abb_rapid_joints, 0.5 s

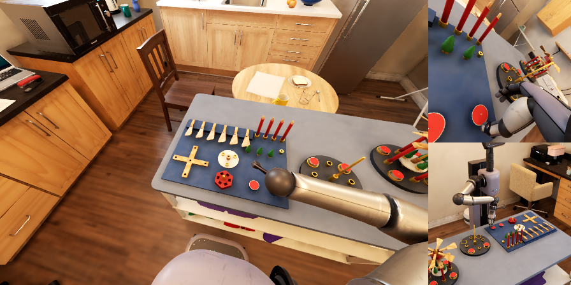R joints 82 61 80 140 -134 -107 130, 374 -175 65, 0 0 -100, 63 -78 0, 52, tips 12 7 104, 20 71 106, 5 71 105, -8 34 55. Torso joints 743. Base. Camera 123 16 607, 58 13 -81, 23 -97 0
MoveAbsJ [82.2,60.5,79.8,140.2,-133.7,-106.8,129.8], vmax, fine, tool0;
g_MoveTo 51.6;
Set_thumb [12.2,7.0,104.3];
Set_index [20.3,71.0,105.6];
Set_middle [5.4,71.4,105.0];
Set_ring [-8.2,34.1,55.1];
Set_torso [742.9];
Set_base [0.0,0.0,0.0];

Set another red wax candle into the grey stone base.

MoveAbsJ [81.7,58.6,78.9,139.7,-133.9,-107.4,131.2], vmax, fine, tool0;
g_MoveTo 51.4;
Set_thumb [12.2,6.9,104.3];
Set_index [20.3,71.2,105.6];
Set_middle [5.6,71.2,104.9];
Set_ring [-8.2,34.1,54.4];
Set_base [0.0,-0.2,0.0];
